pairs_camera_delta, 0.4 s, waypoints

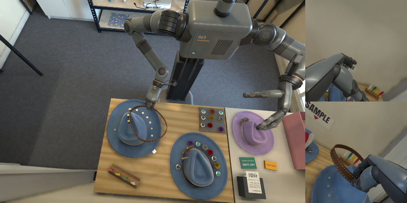R -6 35 977, -20 69 70, -39 60 -70, 3, tips 17 36 123, 24 55 125, 6 56 124, -13 42 58. L 355 32 565, -86 34 38, -21 -92 33, 96, tips 17 13 122, 29 -106 123, 6 -107 125, -18 -107 121. Base. Camera 1963, 4 -39 -92

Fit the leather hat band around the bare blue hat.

R: position x=-52 y=+17 z=-11 rotation rx=-1.0 ry=+9.5 rz=+23.3 grip=-3 thumb thumb_x=+1 thumb_y=+6 thumb_z=-2 index index_x=+0 index_y=-4 index_z=-1 middle middle_x=+0 middle_y=-1 middle_z=-1 ring ring_x=+0 ring_y=+0 ring_z=+0 | L: position x=+0 y=+0 z=+0 | base forward=+0 left=+0 turn_left=+0.0
